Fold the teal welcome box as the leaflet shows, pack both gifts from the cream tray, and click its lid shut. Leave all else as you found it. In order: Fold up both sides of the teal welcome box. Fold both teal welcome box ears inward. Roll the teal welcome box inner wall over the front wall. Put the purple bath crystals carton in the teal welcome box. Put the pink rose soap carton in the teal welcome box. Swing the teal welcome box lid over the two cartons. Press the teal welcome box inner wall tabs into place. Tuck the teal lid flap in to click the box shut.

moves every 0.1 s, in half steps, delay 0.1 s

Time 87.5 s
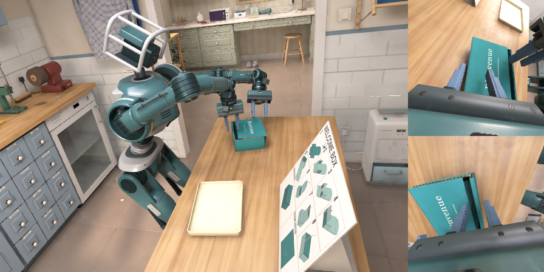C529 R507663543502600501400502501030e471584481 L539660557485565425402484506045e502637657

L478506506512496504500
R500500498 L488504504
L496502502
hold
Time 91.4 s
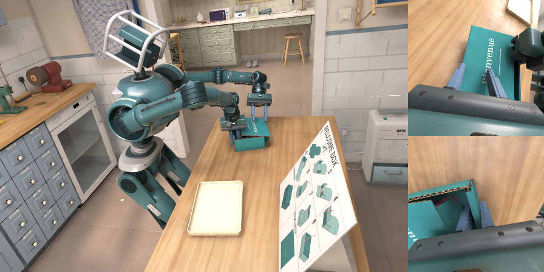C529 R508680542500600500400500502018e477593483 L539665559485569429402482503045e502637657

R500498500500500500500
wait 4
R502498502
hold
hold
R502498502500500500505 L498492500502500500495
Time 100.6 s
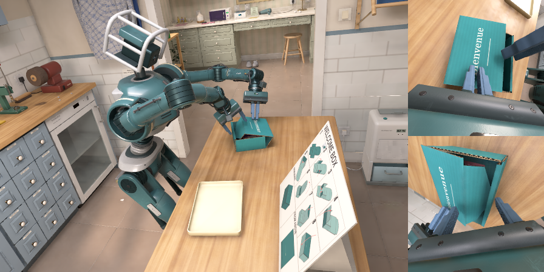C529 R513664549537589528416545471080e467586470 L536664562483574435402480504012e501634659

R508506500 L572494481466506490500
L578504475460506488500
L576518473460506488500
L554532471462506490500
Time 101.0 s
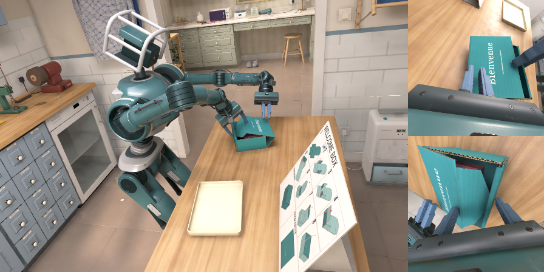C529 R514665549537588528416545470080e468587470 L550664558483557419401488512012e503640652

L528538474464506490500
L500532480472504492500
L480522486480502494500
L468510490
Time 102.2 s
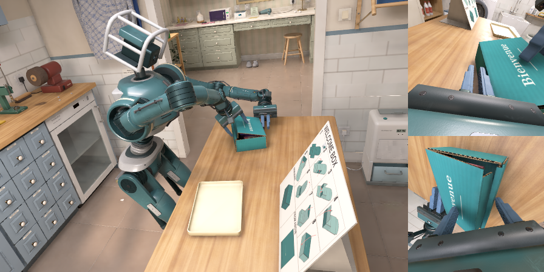C529 R514666549537588528416545470080e468587470 L545671551483531406402500518011e497655652

R502506500
R502512500
R502516500
R502520500
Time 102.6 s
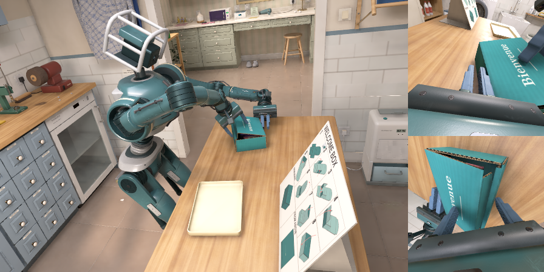C529 R514666549537588528416545470080e468587470 L545671551483531406402500518011e497655652

R502518500
R502516500
R502516500
R500516500e504504506
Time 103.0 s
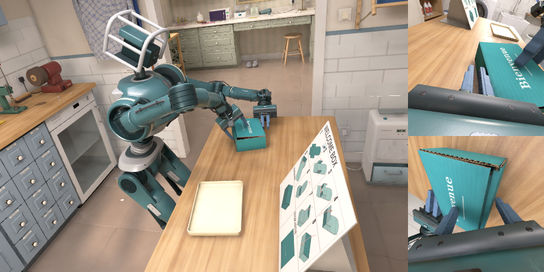C529 R514669549537588528416545470080e469589471 L545671551483531406402500518011e497655652

R500514500e502502504
R498516500e504504504
R496520500
R494522500
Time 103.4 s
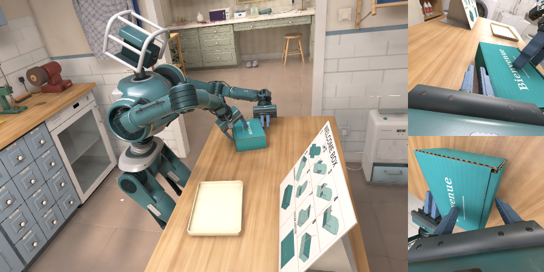C529 R514671549539588529417547471081e469589471 L545671551483531406402500518011e497655652

R494522500
hold
hold
R496510500 L502502498
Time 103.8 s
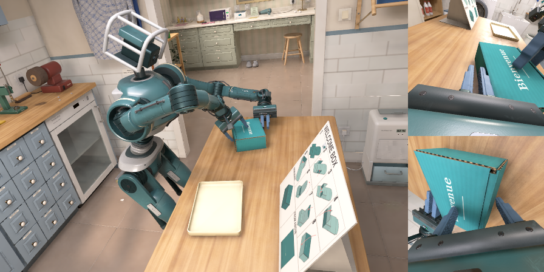C529 R514672549541587529417548471082e470590471 L545671551483531406402500518011e497655652

R496498500 L508500502
R492484500 L520490514
R488468498 L532476530
R484444490 L528464548
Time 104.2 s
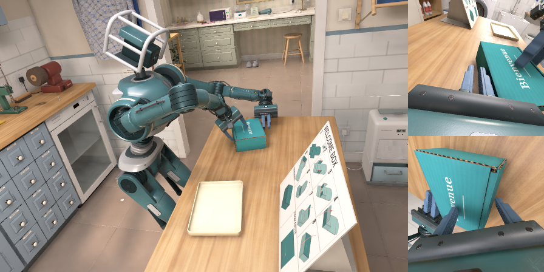C529 R514671549539588528416546470080e469589471 L546671552482531407402500518012e498654651

R482428476e458462470 L517462564
R482426456 L503458576
R483434440 L491456580500500500538
R483446432 L483462576
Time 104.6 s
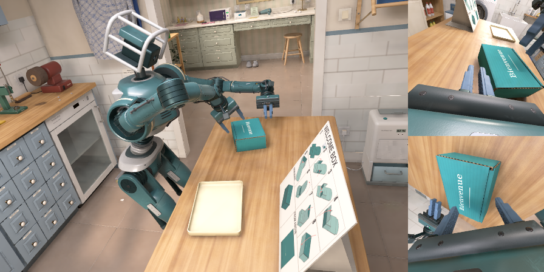C529 R510656543538588528416546470080e460582464 L551662566483531407402500518012e496650657

R485456432 L481466570
R487468440 L481474558
R494478454 L484480542
R498490474 L490490522
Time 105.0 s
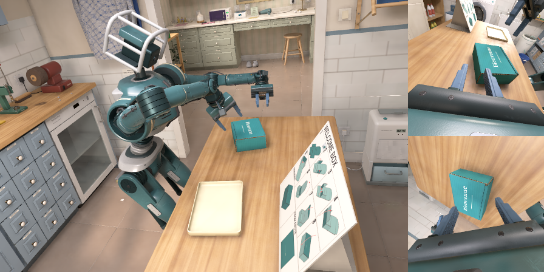C529 R506646530538588529416546470080e448583452 L547655581483531407402500518039e490645668

hold
R500500500
hold
L500500500
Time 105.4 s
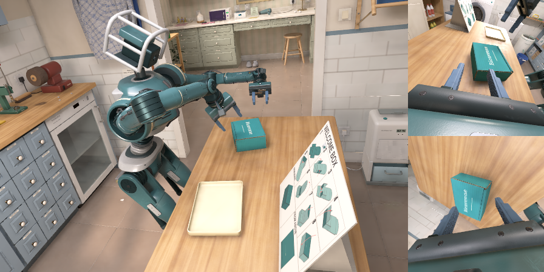C529 R506645526538588529416545470080e445583449 L546654584483531407402500518050e489644670

hold
hold
hold
hold
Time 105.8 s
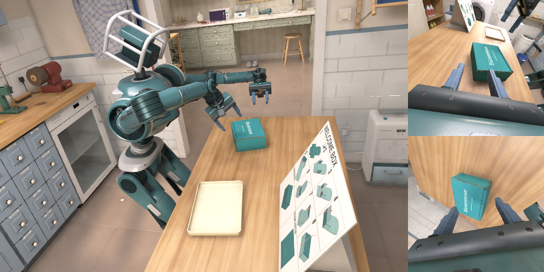C529 R506645526538588529416545470080e445583449 L546654584483531407402500518050e489644670

hold
hold
hold
hold
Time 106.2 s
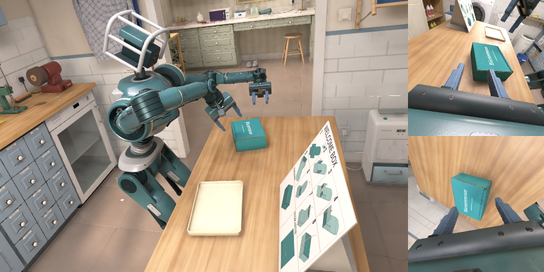C529 R506645526538588529416545470080e445583449 L546654584483531407402500518050e489644670

done
